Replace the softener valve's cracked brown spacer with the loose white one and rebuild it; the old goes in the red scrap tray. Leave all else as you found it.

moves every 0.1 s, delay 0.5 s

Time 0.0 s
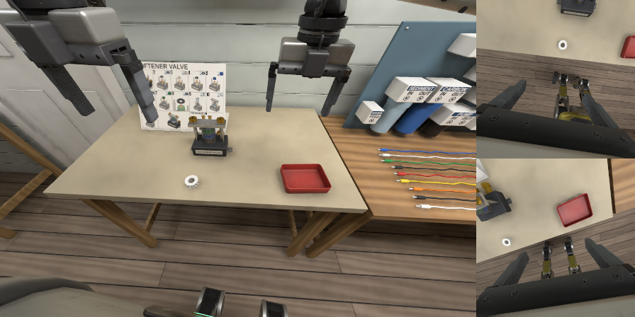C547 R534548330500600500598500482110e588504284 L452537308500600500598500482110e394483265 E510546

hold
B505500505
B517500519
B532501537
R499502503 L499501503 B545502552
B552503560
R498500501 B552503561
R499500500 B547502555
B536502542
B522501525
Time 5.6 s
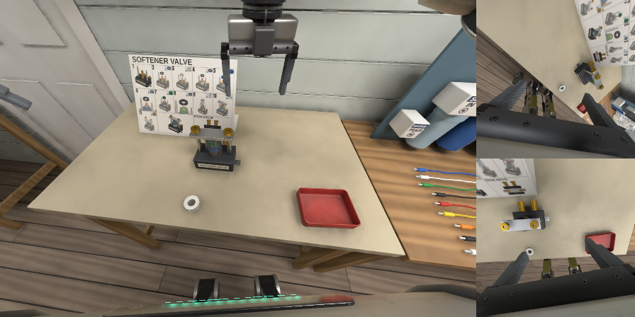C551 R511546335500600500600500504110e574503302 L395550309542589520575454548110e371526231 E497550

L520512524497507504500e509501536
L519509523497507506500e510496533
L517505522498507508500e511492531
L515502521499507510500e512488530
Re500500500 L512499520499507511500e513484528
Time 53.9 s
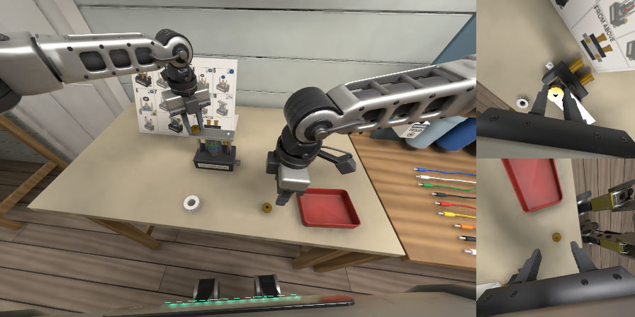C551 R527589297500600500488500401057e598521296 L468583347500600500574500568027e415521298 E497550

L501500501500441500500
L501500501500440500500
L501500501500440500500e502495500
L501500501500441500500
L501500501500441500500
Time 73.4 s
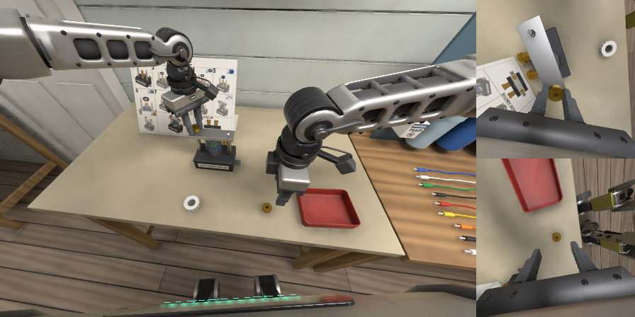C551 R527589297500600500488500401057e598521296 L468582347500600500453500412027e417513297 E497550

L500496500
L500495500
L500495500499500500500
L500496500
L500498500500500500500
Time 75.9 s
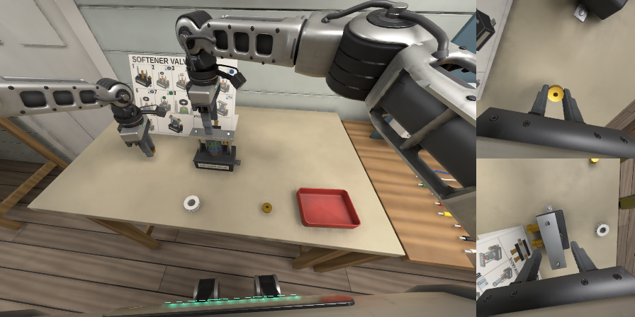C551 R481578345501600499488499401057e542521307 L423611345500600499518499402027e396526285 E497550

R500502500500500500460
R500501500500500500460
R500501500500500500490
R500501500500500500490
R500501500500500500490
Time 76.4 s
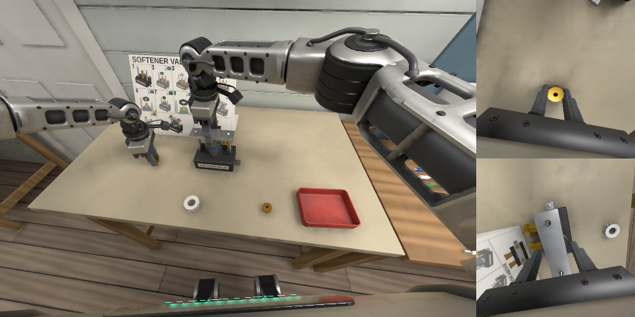C551 R481586345500600500488500401046e542525308 L423618345500600500518500402027e397530287 E497550

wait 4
L500501500500500500519
hold
hold
hold
R500497500 L500495500
R500490500 L500486500
R500479500 L501473500500510500530
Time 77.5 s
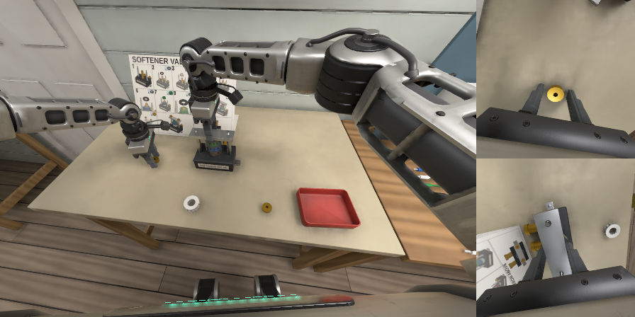C551 R481586345500600500488500401039e542525308 L423619345500600500518500402046e397530287 E497550

R500470500 L502462500500529500500e495480494
R512468498 L505456500500545500500
R534473496 L510455500500553500500
R551483495 L516457500500555500500
R558494494 L522459500500556500500
R558504493e558497494 L528462501500557500500
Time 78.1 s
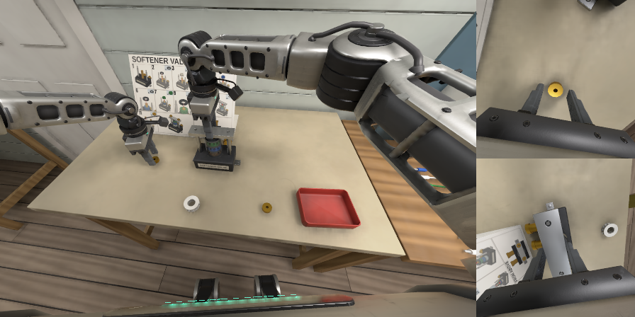C551 R481580345500600500488500401039e542521307 L423610345500600500506500400073e395525285 E497550

R557513493 L532467501500557500500
R555522493 L537472500500556500500
R551531494 L541477500500556500500e521489514
R544538495 L543482501500556500500
R536544496 L545487501500556500500
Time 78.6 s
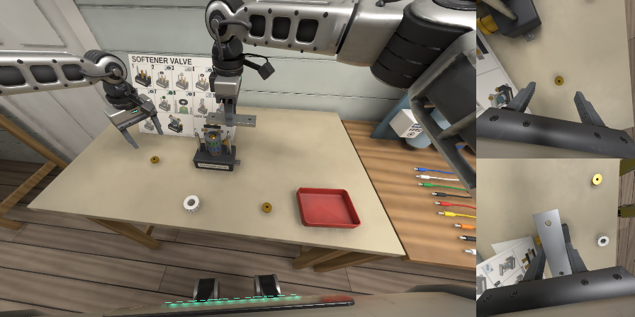C551 R503571343500600501488501401039e569516307 L431586345500600500419500442076e396516284 E497550

R528550497 L546492500500556500500
R521555498 L546497500500556500500
R513553498 L547503500500556500500
R505547499e497518501 L548510501500555500500
R501535500 L537518501500545500500
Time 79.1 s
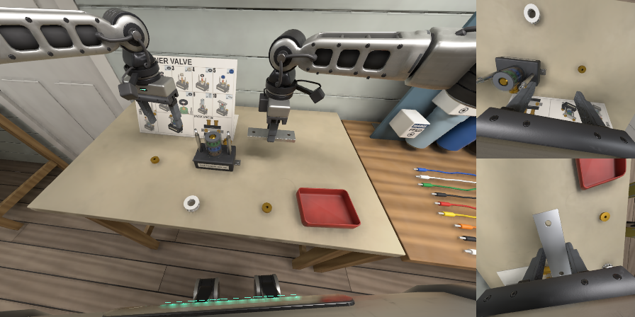C551 R530587339500600500488500401039e592524300 L453573345500600500410500544076e407512292 E497550

R500522500 L517526500500529499500e513512507
R499511500 L503533500500515499500
L499537500
L500532500
L500521500
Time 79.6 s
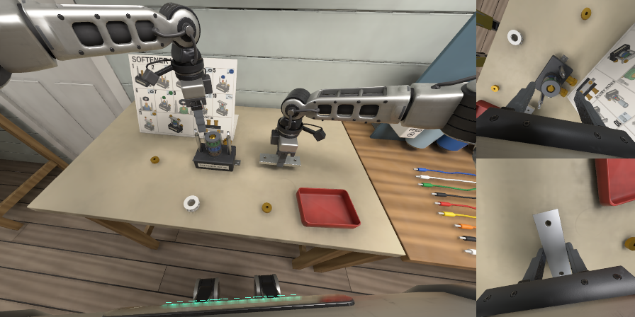C551 R538614338500600500488500401039e593535299 L479574345499600500492500600076e424516300 E497550

L499511500
L499505500
L500502501500500500460
L500501500500500500460
L500500500500500500460
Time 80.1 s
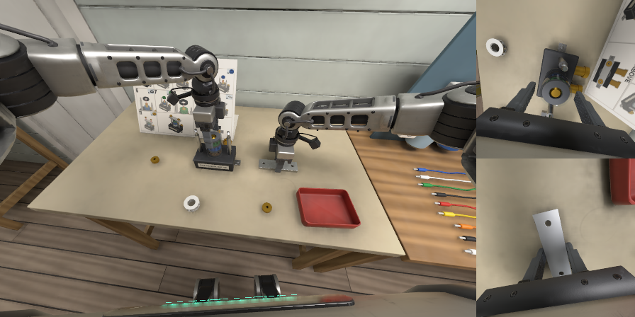C551 R538618338500600500488500401039e592537300 L481591345500600500512500599076e425524302 E497550

L500500500500500500490
L500500500500500500490
L500500500500500500490
hold
hold
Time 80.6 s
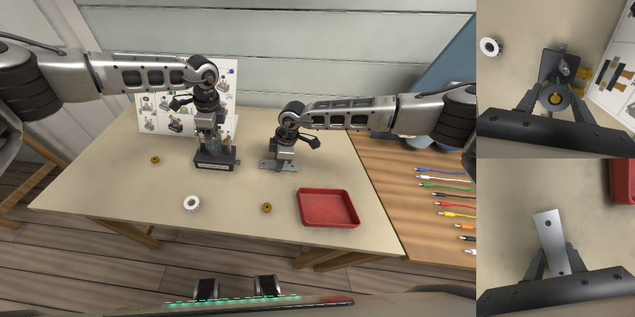C551 R538618338500600500488500401039e592537300 L481594345500600500512500599057e425524302 E497550

hold
hold
R500502500500500500519
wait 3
L500497500
L500492500
L500483500
L500474500
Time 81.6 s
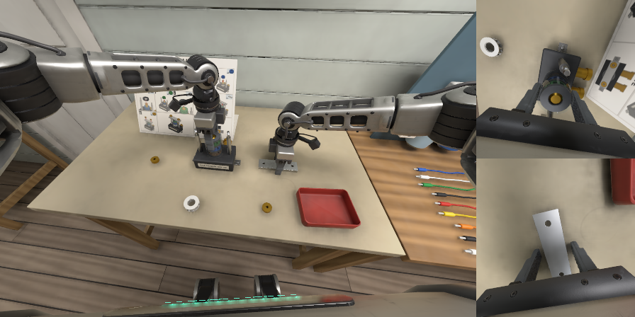C551 R538619338500600500488500401058e592537300 L481594345500600500512500599057e425524302 E497550

L500465500
L501459500
R500495500 L500458500
R500486500 L500458500
R498472500500500500510 L493463496
R495458500 L480470489
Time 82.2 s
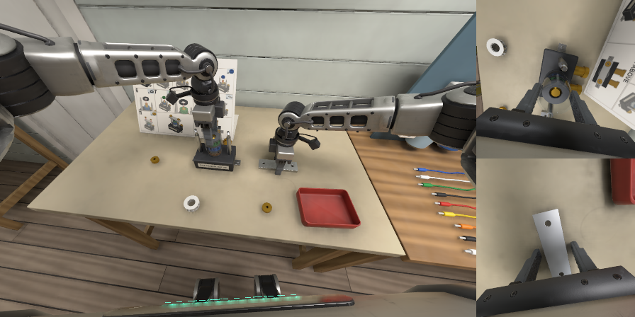C551 R538619338500600500488500401058e592537299 L481585345500600500512500599057e424519301 E497550

R487449501 L465483481e465488483
R478448502 L454496475500500500500
R467452503 L450511473
R459458505 L452525474
R453464506 L458538477
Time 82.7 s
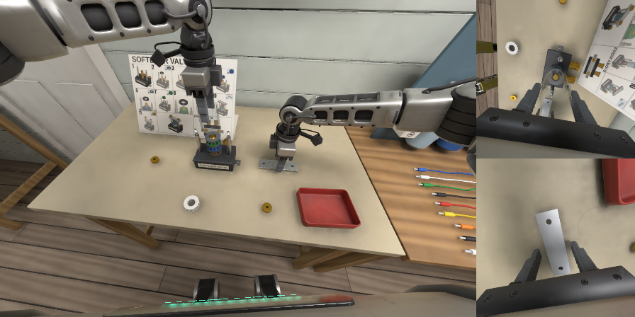C551 R537610338500600500488500401068e594532299 L478563344500600500512500599057e420510298 E497550

R449470506 L466547481
R446477506 L474553485
R444483507 L481557490e487520490
R441490507 L488556494
R438498507 L495550497
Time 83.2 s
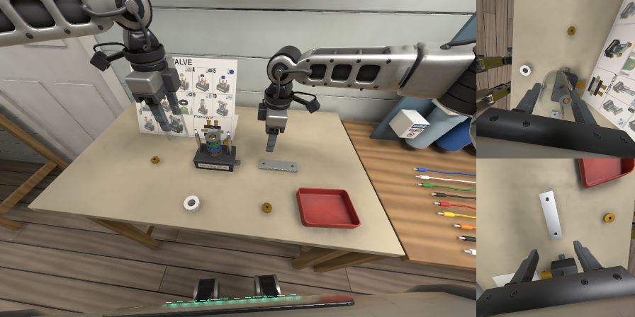C551 R521584340500600500488500401068e580521305 L454568331500600500512500599057e396514284 E497550

R451509505 L499539499
R477519503 L500525500
R497529502 L501512500
R502538501 L501504500
R501541500
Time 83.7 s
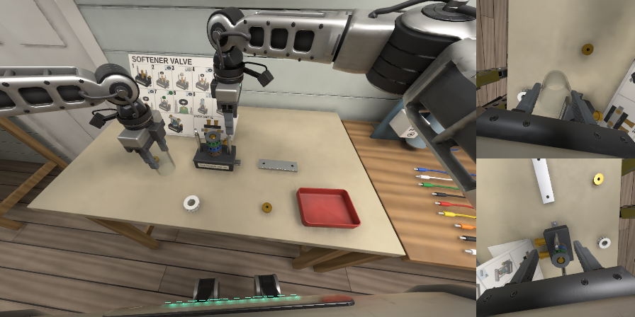C551 R490574344501600499488499401068e548519308 L443597325500600500512500599057e390525280 E497550

R500539501
R500530501
R500519500
R500510500
R500505500
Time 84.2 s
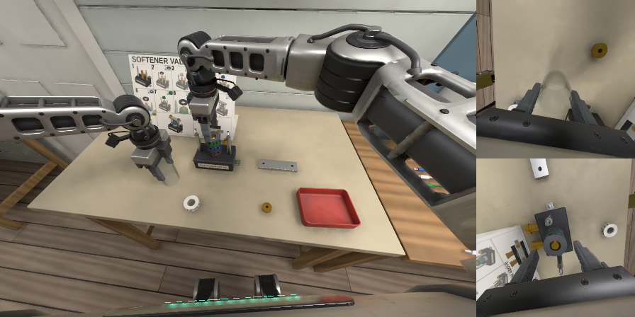C551 R481588345501600500488500401068e542528308 L443606325500600500512500599057e391528281 E497550

R500502500500500500460
R500500500500500500460
R500500500500500500460
R500500500500500500490
R500500501500500500490
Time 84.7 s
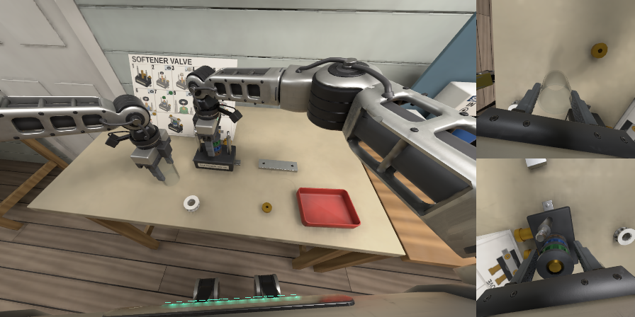C551 R481600345500600500488500401068e541533308 L443606325500600500512500599057e391528281 E497550

R500500501500500500490
R500500500
hold
hold
hold
hold
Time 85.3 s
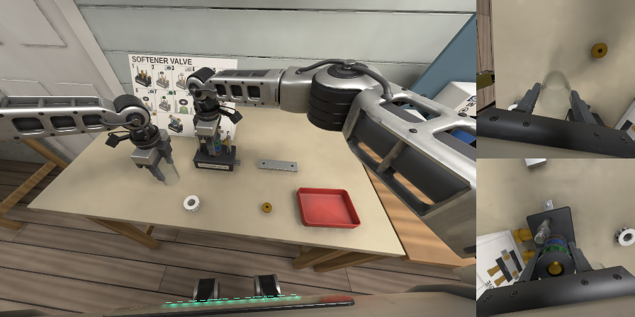C551 R481600345500600500488500401049e541533308 L443606325500600500512500599057e391528281 E497550

L500501500500500500519
hold
L500501500
hold
R500497500 L500495500
R500492500 L500486500
R500483500 L500478500500500500488
R500472500 L500473500
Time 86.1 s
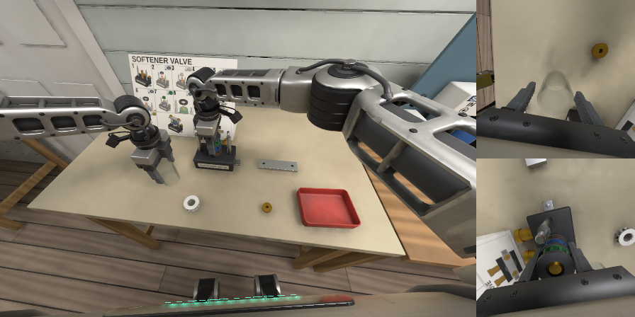C551 R481600345500600500488500401049e541533308 L443607325500600500512500599076e391529281 E497550

R500464500 L507476493
R500461499 L521486479
R502462498 L532498468
R507466496e509478500 L538507462e511498511
R518474489 L538514462
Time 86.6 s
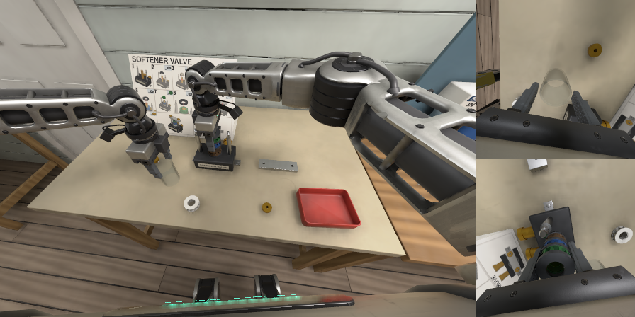C551 R481593345500600500488500401049e542529308 L443598325500600500512500599064e390525280 E497550

R533483479 L534520465
R543495472 L524522475
R546507470 L511520488
R544520471 L502515497
R540531474 L500508500
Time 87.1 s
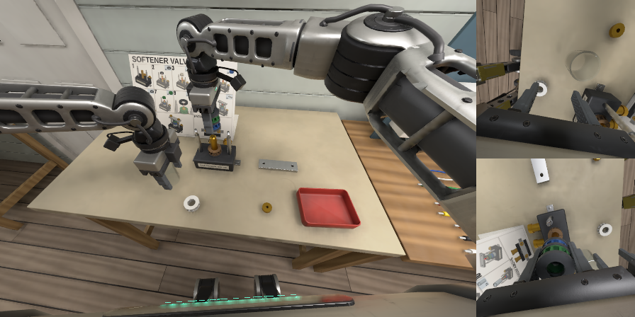C551 R485575343501600500488500401049e548518308 L459598308500600500512500599064e394524284 E497550

R535541477
R528547482
R520552487
R514555490e509523498
R509552494
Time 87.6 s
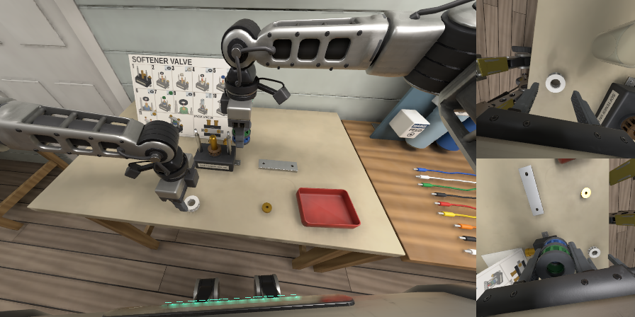C551 R508580328500600500488500401049e576519306 L466607301500600500512500599064e398529288 E497550

R504545498
R500535499
R500522500
R500510500
R500504500
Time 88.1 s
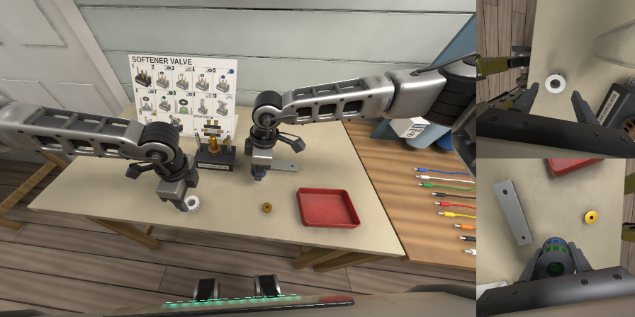C551 R518608321500600500488500401049e584531304 L466607302500600500512500599064e398529288 E497550

hold
hold
R500502500500500500519
hold
hold
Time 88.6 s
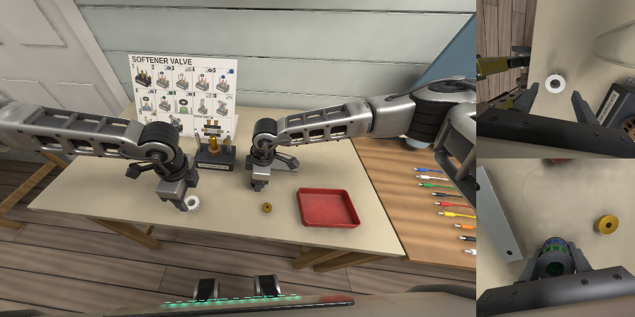C551 R518619321500600500488500401049e583537304 L466607302500600500512500599064e398529288 E497550

R500501500
R500496500 L500503500
R500486500 L500510500
R500474500 L500516500
R500463500 L500520500
R500455500500500500496 L500519499
R500450500 L500514500
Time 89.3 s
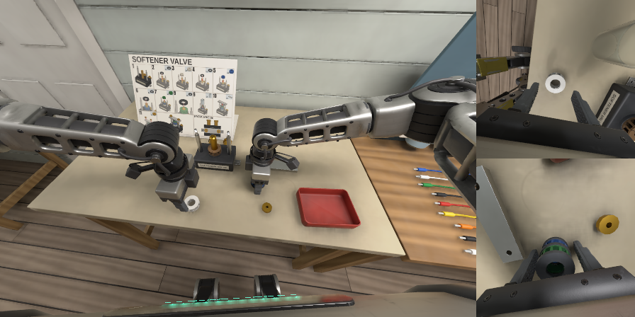C551 R518619320500600500488500401068e583537304 L466607302500600500512500599064e398530288 E497550

R492448505 L500509500
R479448514e481471505 L500504500
R467453521e467476509
R459462526e457484510
R455474529 L500501500
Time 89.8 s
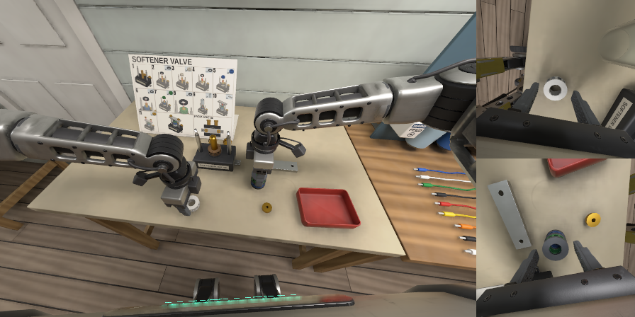C551 R518601320500600500488500401064e586527303 L466616301500600500512500599064e400535289 E497550

R451484532
R451496532 L500500500
R454507529
R467518522
R485528511
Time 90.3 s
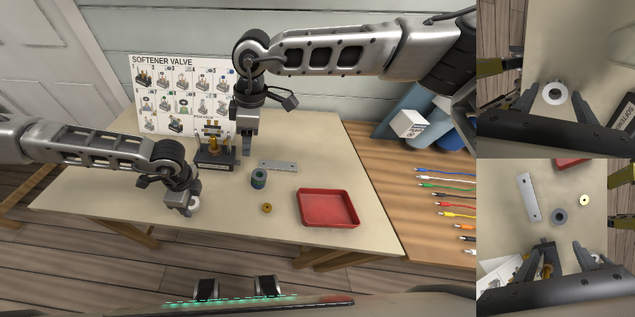C551 R503576331500600500488500401064e567516307 L466617301500600500512500599064e400535289 E497550

R498536504
R502542501
R500542500
R500539500
R500531500
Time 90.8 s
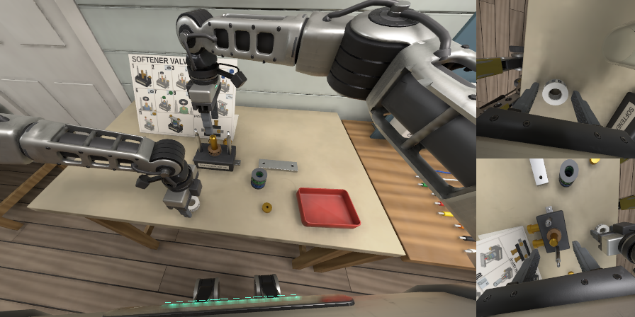C551 R481578345501600499488499401064e542522307 L466617301500600500512500599064e400535289 E497550

R501520500
R500510500
R500504500
R500502500500500500460
R500501500500500500460
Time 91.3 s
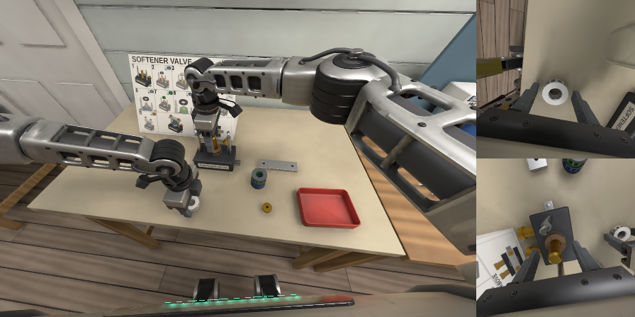C551 R481599345500600500488500401064e541533308 L466617301500600500512500599064e400535289 E497550

R500500500500500500460
R500500500500500500490
R500500500500500500490
R500500500500500500490
hold
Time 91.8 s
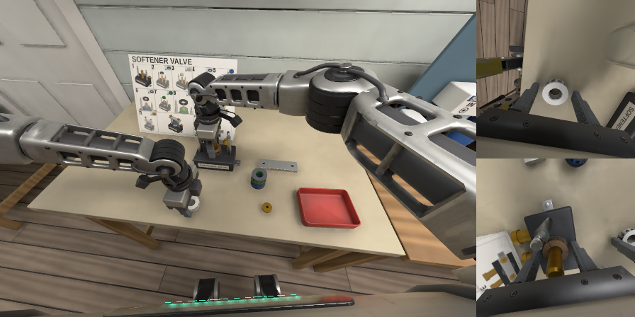C551 R481604345500600500488500401044e541534307 L466617301500600500512500599064e400535289 E497550

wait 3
L500500500500500500460
L500500500500500500460
L500500500500500500460
L500500500500500500490
R500497500 L500500500500500500490
R500492500 L500500500500500500490
R500484500
R500475500
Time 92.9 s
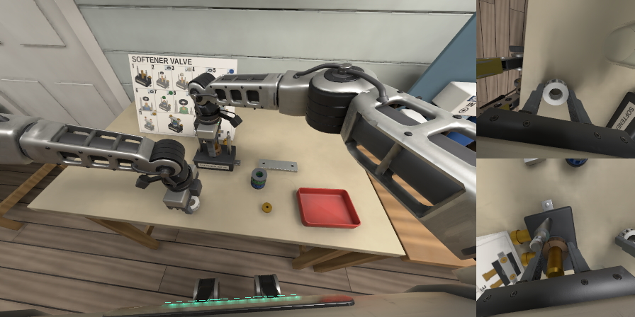C551 R481604345500600500488500401044e541534307 L466617301500600500512500599044e400535289 E497550

R500468500
R500464500
R500463500
R500463500
R505468497500501500500
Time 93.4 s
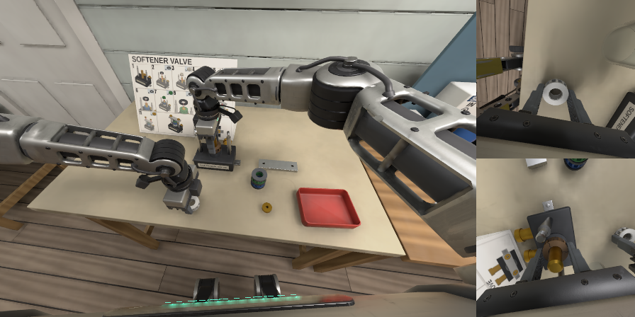C551 R481597345500600500488500401044e541531308 L466617301500600500512500599044e400535289 E497550

R513476492500503500500
R526485485499505500500
R540493478499507500500
R549499472500508500500 L500496500
R552503470500508500500e561493492 L500489500
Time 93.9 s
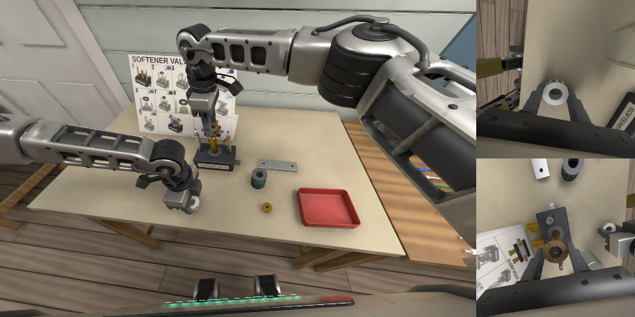C551 R482577345500600500488500401044e544520308 L466617301500600500512500599044e400535289 E497550

R553507469499508500500e557495488 L501476501e497484500
R552509470498508500500e532499491 L501461503e497476499
R552511470499508499500e552503480 L503452509e499473499
R552512470500508500500 L506449517
R552515470500509500500 L509451527
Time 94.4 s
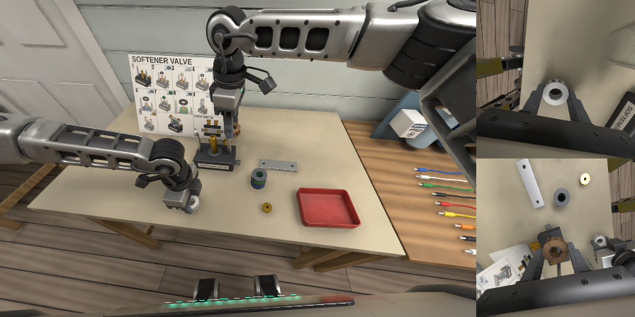C551 R503574332500600501475501403044e571515306 L466615302500600500512500599044e399534289 E497550

R551517471499509500500 L512456534
R550519471499508500500 L514462541
R549522471499508499500 L516468546
R547525473499508499500 L517476550501500500500
R545529474499508500500 L518484553
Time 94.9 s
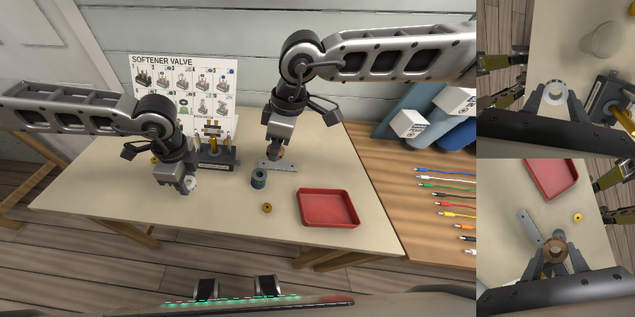C551 R531580316500600501460501408044e600517294 L468591309500600500512500599044e400521289 E497550

R539535478500508500500 L516494548
R528542483500508500500 L513505536
R517544490500506499500e506510488 L507515523
R507540496e499507502 L502523511e508509504
R501531499 L500525503e502508502
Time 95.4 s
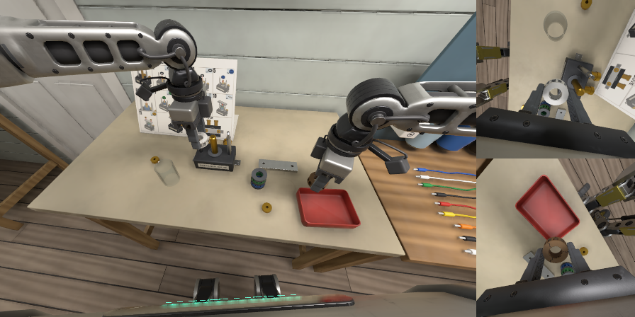C551 R557592300500600500446500416044e622526270 L477575334500600499512501599044e416516297 E497550

R500521500 L500520500
R500511501 L500515499
L499512499
L499508500
R500500500
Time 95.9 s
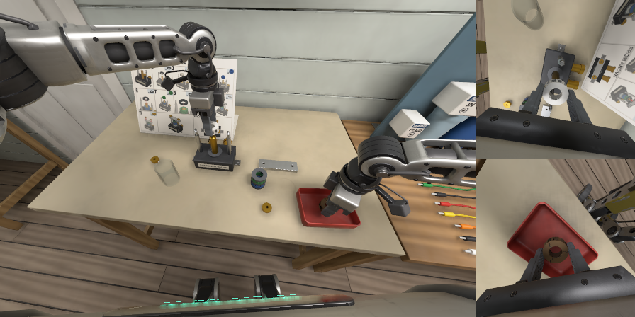C551 R566614295501600500440500420044e625532264 L481583345500600500512500599044e424520301 E497550

hold
hold
L500506500
L500513500
L500521500
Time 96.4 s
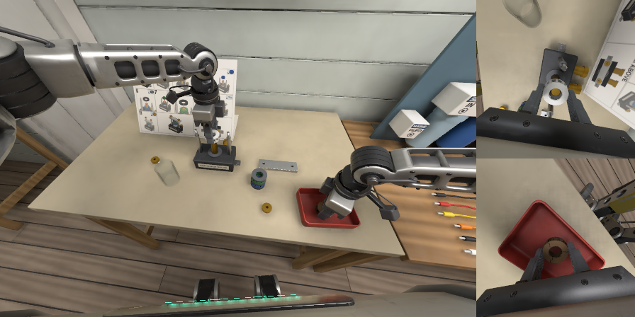C551 R566617295500600500440500420044e624533265 L481588345500600500512500599044e424523301 E497550

L500525500
L500525500
L500521500
L500516500
R500500500500500500510 L500510500500500500520
R500500500500500500509 L500505500
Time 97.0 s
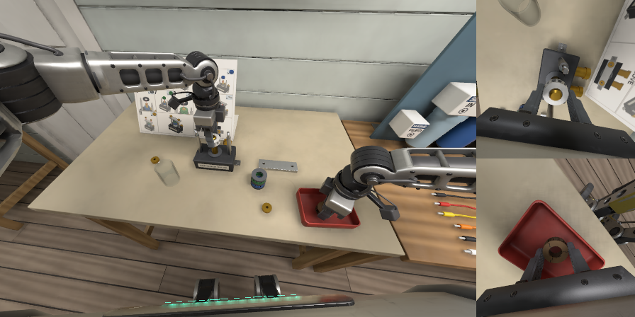C551 R566617295500600500440500420044e624533265 L481595345500600500512500599044e425527302 E497550

hold
hold
R500499500 L500498500
R500492500 L500491500
R500483500500500500514 L500483500
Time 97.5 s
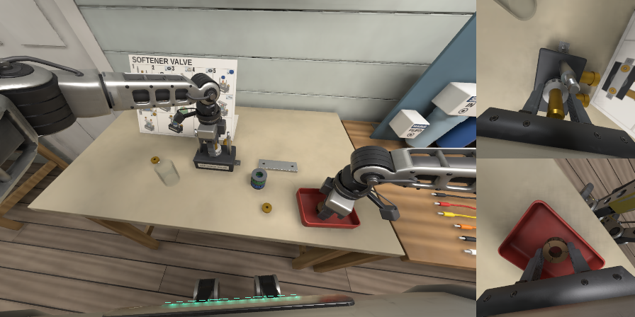C551 R566617295500600500440500420054e624533265 L481604345500600500512500599064e426531302 E497550

R500475500500499500500 L500472500
R497470501500498500500 L500464500
R484471508500494500500 L500460500
R469474516500489500500 L500461500500500500512
R458478522499487500500e473487548 L500466500
